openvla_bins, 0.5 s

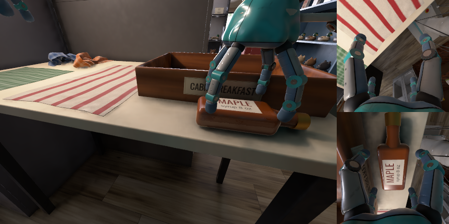R 118 -26 221, 0 87 50, -86 26 -44, 116, tips 0 -65 123, 65 0 123, 0 65 123, -65 0 123. L -298 -155 201, 0 86 50, 96 14 -23, 126, tips 0 73 123, 73 0 123, 0 -73 123, -73 0 123. Base. Head 16 30. Camera 141, 0 -86 -50

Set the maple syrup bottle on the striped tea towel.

128 148 139 128 128 128 236 128 128 128 128 128 128 128 128 128 128 128 128 128 128 128 128 128 128 255 128 128 128 128 128 128 128 128 128 128 128 128 128 128 128 128 128
